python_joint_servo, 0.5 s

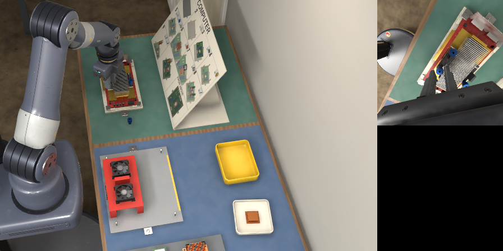R joints -56 39 91 0 50 -84, 309 369 877, 0 0 -100, 64 77 0, 20. Torso joints 484. Base. Camera 236 -845 2269, 17 57 -80, 98 -21 6
arm.servo_j([-0.975, 0.685, 1.584, 0.003, 0.875, -1.470])
arm.gripper.move(0.020)
torso.move(0.484)
base.move(0.000, 0.000, 0.000)

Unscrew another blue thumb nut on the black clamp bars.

arm.servo_j([-0.984, 0.676, 1.599, -0.003, 0.867, -0.342])
